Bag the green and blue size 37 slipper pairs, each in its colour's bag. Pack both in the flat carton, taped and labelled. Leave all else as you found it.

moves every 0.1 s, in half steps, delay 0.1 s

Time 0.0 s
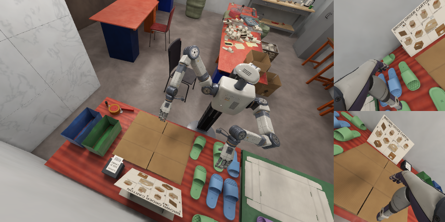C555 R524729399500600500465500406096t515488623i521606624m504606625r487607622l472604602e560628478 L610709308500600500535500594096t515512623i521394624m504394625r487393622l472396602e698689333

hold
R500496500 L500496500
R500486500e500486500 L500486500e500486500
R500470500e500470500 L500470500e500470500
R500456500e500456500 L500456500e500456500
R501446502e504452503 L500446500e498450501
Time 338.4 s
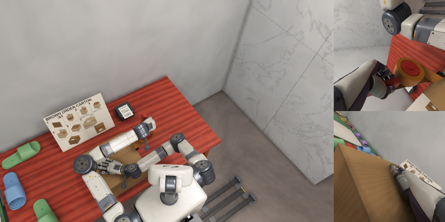C556 R409894393459590513415456529028t553605574i527643597m504653602r482645598l460623585e521850423 L465824436455573551414480454017t511471624i523440625m504440626r488441622l473442609e394797359

Rt503498500r500497504 L431488455520500468500e411562405
Rm500495506 L423498448520500468500t500467486i498514495e413562388
Rt503498500 L420500445520500468500e422562374
Rt501499501i499496505 L420506445520498468500e430562362
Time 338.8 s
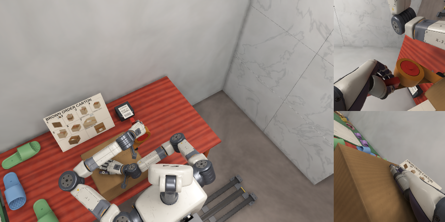C556 R409894393459590513415456529029t554604574i527643597m505654602r483645598l460623585e521850422 L452822427472573562412506453017t512471624i522439625m504439626r487440622l472442609e378810338

Rt502499501r500497503 L436500457518498473500t501468486i499516494m500507497r501508497l500503499e455542388
Rt502499501i499497504m500495505 L465502476e477522437
Rt503499500 L491500496e492506480
L500500504500500500500
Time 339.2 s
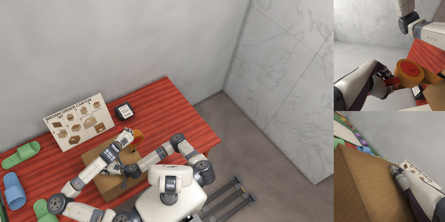C556 R409894393458590514415456529029t554604574i526643597m504653602r482645598l460623585e521850422 L442822419482571569414523454017t512471624i522439626m504439626r487440622l473442609e372815323

Ri500497503 L500500504
Rt503499501 Lt502467487r501508496
L498498499501500498500
Le505520503
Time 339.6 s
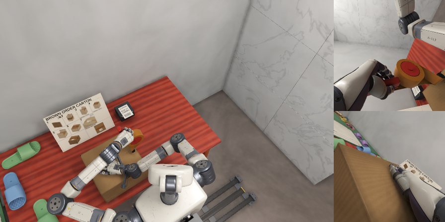C556 R409894393459590513415456529030t556604574i527643597m504654602r482645597l460623585e521850423 L443823420482571568414523454016t512471624i522439626m504439626r488441621l473442609e372815324

Ri499497504 Le513552506
Rt502499501 L499500502501500498500t503467486e524576514
Le533584519
Ri500497503m500494506 Le540586522
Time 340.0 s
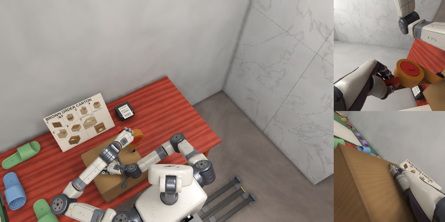C556 R409894393459590513415456529030t558603574i526644597m504654602r482645597l460623585e521850422 L443822420482571569414523454017t513471624i522439626m504439626r488441621l473442609e376827326

Rt502499500 Le547586523
Le555584525
Rt500499501r500496504 Lt504468487e563582527
Rt499500501i499496503 Le570578530
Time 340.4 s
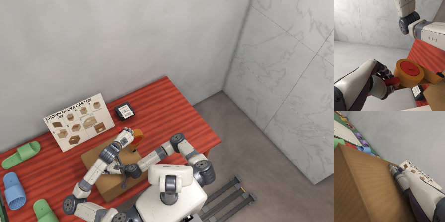C556 R409894393459590513415456529030t558603574i527644597m505653602r482645597l460623585e521849422 L443822420482571569414524454016t513471624i522439626m504439626r488441621l473442609e387844331

Le578576532
Rt499500501 Le567558527
Rt498500501i499495505
Rt499500501i500496504m500494507
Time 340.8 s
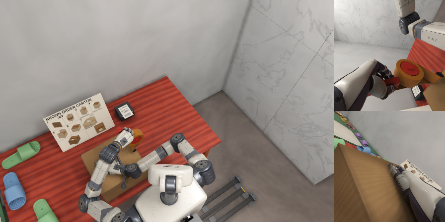C556 R409894393459590513415456529030t557603574i526643596m504653602r482645597l460623585e521849422 L443823420482571569414524454016t514471624i522439626m504440626r488441621l473443609e399855336

Rt498500501
hold
Rt498500501
Rt498500501i500497504r501497504 L498504499
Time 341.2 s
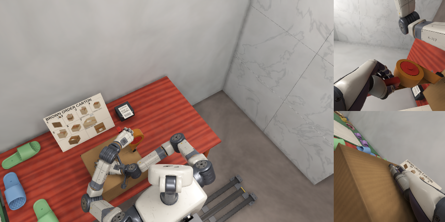C556 R409894393459590514415456528029t556604574i526643597m504653602r482645597l460623585e521850422 L443822420482570569414523454016t514471624i522439626m504440626r488441621l473443609e399855336

L497518496504496497500t504467487
L494532495504492497500
Ri500496505m501494506 L493540492504488497500
Rt498500501i500497504r501497503 L491536491504490497500
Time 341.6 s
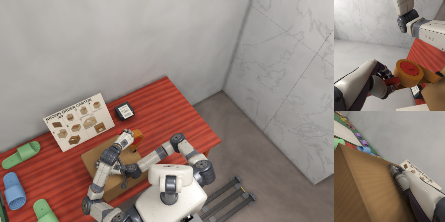C556 R409894393459590514415456529029t555604575i526643597m504653602r482645598l460623585e521850422 L442828419480570569417525450016t514470624i522439626m504439626r488441621l473443609e400859331

Rr501498503 L482524487
Rt500501500 L472516484499498497500
Rt500501499r500497503 L466508483i499519493m500507497e490506471
Rt501500499i500497504 L465502480
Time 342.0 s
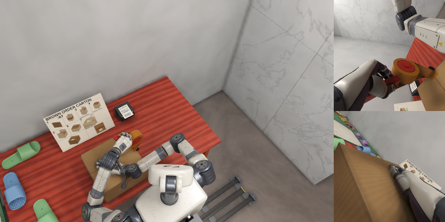C556 R409894393458590514415456529030t555604575i527644597m505654601r483645597l460623585e521850422 L438831416479569569419527448016t518470624i522437626m504440625r488445619l472444609e399862324

Rt501500500r501493507 L466500479
Rr500497502 L466502479
Ri500494506r500498501 L467504481
R502508501i500494506r500498501 L466504483t498468486i498520492m500505498l500499500
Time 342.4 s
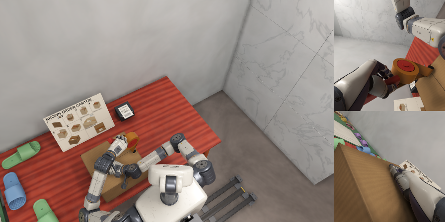C556 R409894393458590514415456528029t556604574i527643598m505653602r483644599l460623585e521850422 L432830412479569569419527448016t519470625i523437626m504441625r488446619l472444609e396861318

R505484498i500498502m500495506r500498500 L469502482
R519466489i500497502 L467504481
R545464473498498495500m500497503r500499498 L470504480
R571476457i500502497m500502497r500503497e534500512 L470502480t497468486r500502499
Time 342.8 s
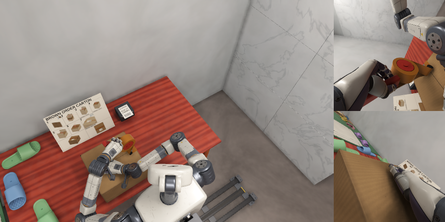C556 R415889389461591513413459528025t556604575i527639601m505648608r483642599l460623585e522848424 L425831408480569569419528449016t519470625i522437626m503441625r488446619l473444609e393861312

R590490444i500504496m500505495r500501500e544512506 L470500479
R588500445i500503497m500505495e544520497 L470502480
R566516457r500501500e536524491 L470502480
R540532473e527524487 L467502481t496468486
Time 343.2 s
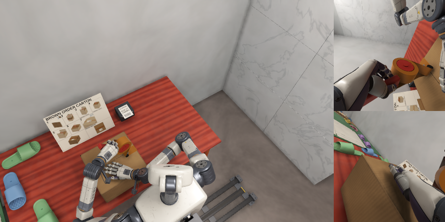C556 R429889380461591513413459528029t556604575i527643597m505652604r483644599l460623585e531851424 L420831404479569569419528448016t518470624i522437626m503441625r488446619l473444609e390860305

R517542488m500500499e516520486 L468504480
R504540496m500499500e510516489 L467502481
R500528500m500502497e504510493 L470504480
Rr500499501e501504498 L467504481
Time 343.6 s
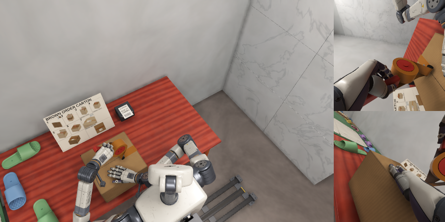C556 R431895379459590513414457528030t556604574i527644595m504654601r482646596l460623585e534855422 L414831400479569569419528449016t518470625i522437626m503441625r488445619l473444609e389859299

Rr500499501 L467504481t495468486
Ri500499502m500497503 L467504481500500500500
Rm500499500r500498501 L467504481
Ri500498503m500496503r500498502l501499501 L467504481e498496477
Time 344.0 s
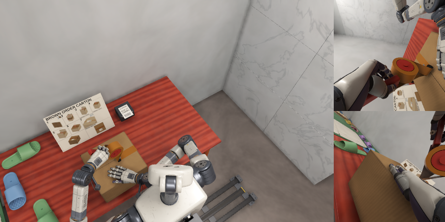C556 R431895379459590513414457528031t556604574i527645595m504655600r482646596l460623585e534855422 L408831396480569570419529449016t518470625i522437626m503441625r488445619l473444609e388858292

Ri500498502m500498500 L467502481e497496479
Ri500497503m501496503 L467504481e498494477
Rm501497501r500497503 L467502481t494468486e496492476
Rt499499501m501498500 L467504481
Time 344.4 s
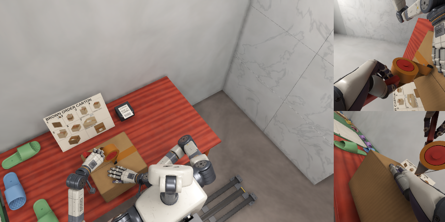C556 R431895379459590513414457528030t556604574i527645595m504655599r482646596l460623585e534855422 L401831392480569570419529449016t518470625i522437626m503441625r488445619l473444609e388857287

Ri501497504m500496503l500499502 L467502481
Ri501496505m500497502 L467504481
Rt499500502r500497504 L467504481
Rt501499502m500498503l500500501 L469504482
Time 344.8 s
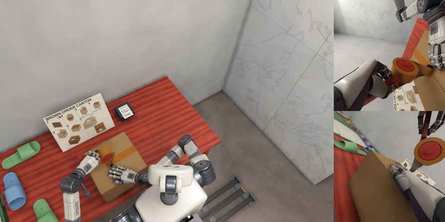C556 R431895379459590513414457528030t554604574i527645595m505653599r482646596l460623585e534855422 L396831388480569570419529449016t517470625i522437626m503441625r488445619l473444609e388857283

Rt500500501r500496504 L467504481
Rt501499501m500498504r500496505 L467504481
L467504481
Rm500497504r500496505 L467504481t493468486i498521492m501506498r501502500
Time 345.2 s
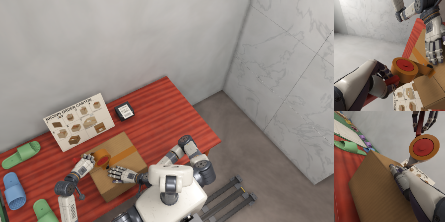C556 R431895379459590513414457528030t555604574i527644596m505654600r482646597l460623586e534855422 L390831384480568570419529449016t517470624i522437626m503441625r488445619l473444609e389856279

Rm500496505 L467504481
Rt502499501i500496504m500496506 L466506483
L466504483
Ri500495505m500496505l500500499 L467506481
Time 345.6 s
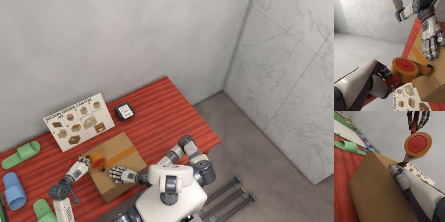C556 R431895379458590514415456528030t556604575i527644596m505654601r482645597l460623586e534855422 L384831380480568570419529449017t517470625i521437626m504440625r489445620l473444609e389855276

Rt502499500m500497504l500500499 L467504481
Rr499496504l500500498 L467504481
Rl500500498 L467504481
Rt501499500l500501497 L463504480501500498500
